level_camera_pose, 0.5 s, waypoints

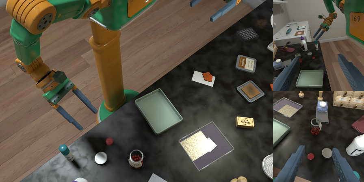R -154 664 322, 61 67 -42, -57 0 -82, 57. L 215 515 633, -78 23 -58, -59 2 80, 80. Camera 843, 0 85 53, 100 0 0
R462666330561567458443500418057 L554629408422523442441502580080

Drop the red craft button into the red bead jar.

R475701331551565443425501434049
